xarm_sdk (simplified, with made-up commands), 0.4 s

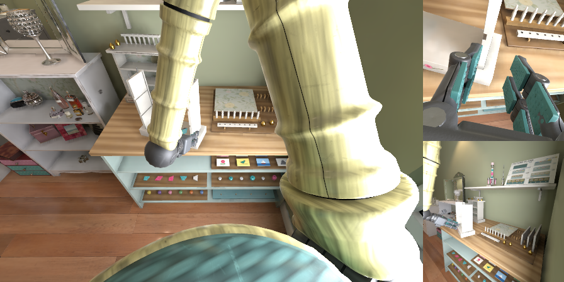R 604 -155 127, 65 -54 -54, -66 -75 -4, 40. Base. Camera 123 -33 614, 63 -29 -73, -42 -91 0
arm.set_servo_cartesian([604.5, -155.5, 127.3, -176.0, -57.4, -44.5])
arm.set_gripper_position(302)
base.move(0.0, 0.0, 0.0)

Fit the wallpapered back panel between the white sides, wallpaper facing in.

arm.set_servo_cartesian([606.9, -228.0, 147.7, -167.4, -50.8, -47.9])
